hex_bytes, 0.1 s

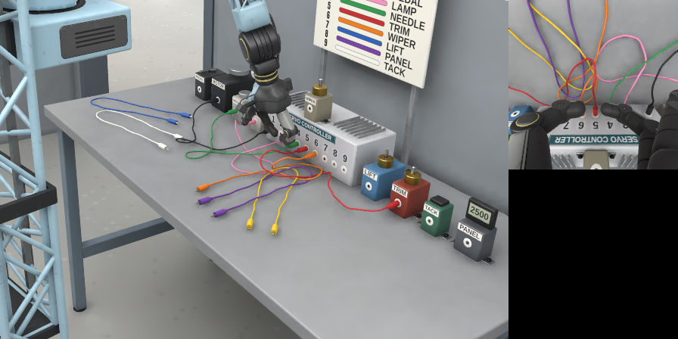R 101 768 1713, 24 96 15, -53 -1 85, 23, tips 0 -25 158, 30 125 157, 0 22 160, -30 124 157. Camera 866, 2 45 89, 100 -4 0

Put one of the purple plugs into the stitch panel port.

8827937CA8687FD99FD72800800800800800800800800800800800800
